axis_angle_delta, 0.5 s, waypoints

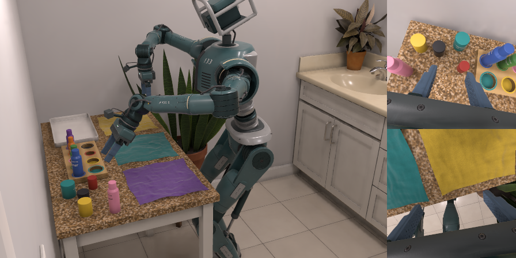R 365 -176 160, 0 0 -100, 11 -99 0, 110. L 546 373 146, 61 12 -79, 18 -98 -1, 52. Base. Camera 478 1645 785, -17 -90 -40, -98 19 -1

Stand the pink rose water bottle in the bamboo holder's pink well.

right position: 0.0 0.0 0.0
left position: -4.8 10.2 -2.2; rotation: 0.01 0.04 1.00 5.6; gripper: 5.2
base: 0.0 0.0 0.0
